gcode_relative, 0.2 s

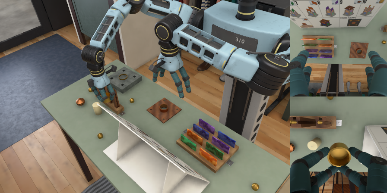R 541 -337 163, 1 0 -100, -2 100 0, 35, tips 19 -24 131, 19 27 131, -19 7 127, -19 -7 127. L 408 -52 314, 0 0 -100, 0 -100 0, 112, tips 19 66 131, 19 -66 131, -19 -66 131, -19 66 131. Base. Camera 902 434 895, -45 -59 -67, -74 67 -10

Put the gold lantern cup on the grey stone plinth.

T1 G91 G1 X-36.4 Y-32.6 Z17.1 A0.0 B0.0 C0.0 S19.9
T1 M100 (middle) 0.0 -0.7 -1.5
T2 G91 G1 X-0.2 Y0.4 Z0.2
